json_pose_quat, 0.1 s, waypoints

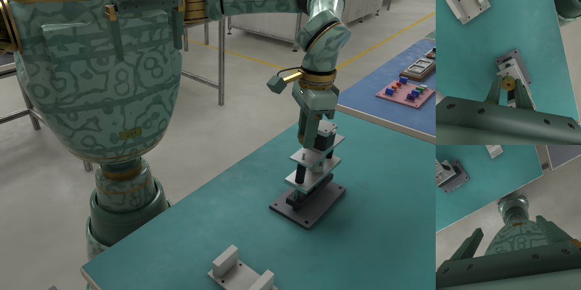R 284 23 391, 0 0 -100, 0 -100 0, 110. L 495 261 217, 0 -1 -100, -90 44 0, 25. Base. Camera 913 -229 608, -70 45 -55, 54 84 0
{"right": {"position": [0.284, 0.023, 0.391], "rotation": [0.000, 1.000, 0.000, 0.000], "gripper": 0.110}, "left": {"position": [0.495, 0.261, 0.217], "rotation": [0.001, 0.530, -0.848, 0.002], "gripper": 0.025}, "base": [0.000, 0.000, 0.000]}

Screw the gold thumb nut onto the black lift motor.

{"left": {"position": [0.496, 0.263, 0.206], "rotation": [0.002, 0.537, -0.843, 0.003], "gripper": 0.015}}
